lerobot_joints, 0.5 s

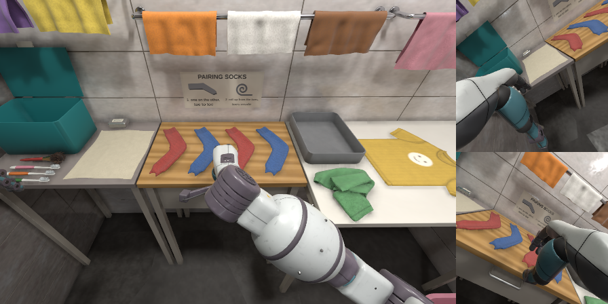R joints 56 22 -51 129 -11 -93 53, 648 13 940, 40 1 -92, 92 -1 40, 51, tips 22 22 153, 30 93 155, 6 93 155. L joints 3 52 44 123 63 -82 4, 495 583 974, 0 0 -100, -100 0 0, 119, tips 21 14 152, 30 -130 154, 6 -130 154. Torso joints 453. Base. Head 0 42. Camera 213 0 1417, 74 0 -67, 0 -100 0
{"right_j1.pos": 55.8, "right_j2.pos": 22.0, "right_j3.pos": -50.8, "right_j4.pos": 128.8, "right_j5.pos": -11.1, "right_j6.pos": -93.0, "right_j7.pos": 53.1, "right_grip.pos": 43, "right_thumb_x.pos": 21.6, "right_thumb_y.pos": 21.5, "right_thumb_z.pos": 153.2, "right_index_x.pos": 29.7, "right_index_y.pos": 93.2, "right_index_z.pos": 154.9, "right_middle_x.pos": 5.9, "right_middle_y.pos": 93.1, "right_middle_z.pos": 154.5, "left_j1.pos": 2.6, "left_j2.pos": 52.3, "left_j3.pos": 43.6, "left_j4.pos": 122.9, "left_j5.pos": 63.1, "left_j6.pos": -82.1, "left_j7.pos": 4.4, "left_grip.pos": 100, "left_thumb_x.pos": 21.4, "left_thumb_y.pos": 13.6, "left_thumb_z.pos": 151.9, "left_index_x.pos": 29.9, "left_index_y.pos": -129.6, "left_index_z.pos": 153.6, "left_middle_x.pos": 5.8, "left_middle_y.pos": -130.1, "left_middle_z.pos": 154.5, "t1.pos": 453.0, "forward.pos": 0.0, "left.pos": 0.0, "turn_left.pos": 0.0, "pan.pos": 0.0, "tilt.pos": 41.9}

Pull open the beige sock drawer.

{"right_j1.pos": 48.4, "right_j2.pos": 26.2, "right_j3.pos": -58.3, "right_j4.pos": 128.9, "right_j5.pos": -32.2, "right_j6.pos": -81.2, "right_j7.pos": 62.4, "right_grip.pos": 30, "right_thumb_x.pos": 21.6, "right_thumb_y.pos": 29.5, "right_thumb_z.pos": 152.8, "right_index_x.pos": 29.7, "right_index_y.pos": 85.9, "right_index_z.pos": 154.4, "right_middle_x.pos": 6.0, "right_middle_y.pos": 88.0, "right_middle_z.pos": 154.0, "left_j1.pos": 2.5, "left_j2.pos": 52.3, "left_j3.pos": 43.5, "left_j4.pos": 122.9, "left_j5.pos": 63.0, "left_j6.pos": -82.1, "left_j7.pos": 4.4, "left_grip.pos": 100, "left_thumb_x.pos": 21.4, "left_thumb_y.pos": 13.5, "left_thumb_z.pos": 151.9, "left_index_x.pos": 29.9, "left_index_y.pos": -129.6, "left_index_z.pos": 153.6, "left_middle_x.pos": 5.8, "left_middle_y.pos": -130.1, "left_middle_z.pos": 154.5, "t1.pos": 453.3, "forward.pos": 0.0, "left.pos": 0.0, "turn_left.pos": 0.0, "pan.pos": 0.0, "tilt.pos": 41.9}
